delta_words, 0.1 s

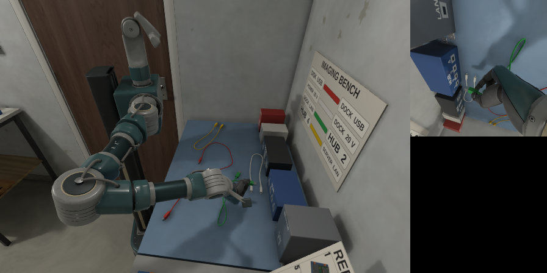R 147 583 503, 65 17 74, -8 98 -16, 0, tips 18 35 124, 16 56 125, 7 45 63, -10 43 56, -22 42 51. Base. Camera 1509, -1 59 81, 100 1 0

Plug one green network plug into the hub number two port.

R right 21 down 41 away 19 tipaway 4 ccw 4 tipright 3 close 1t502520493i504479491m500500500r500500500l500500500 B500500500
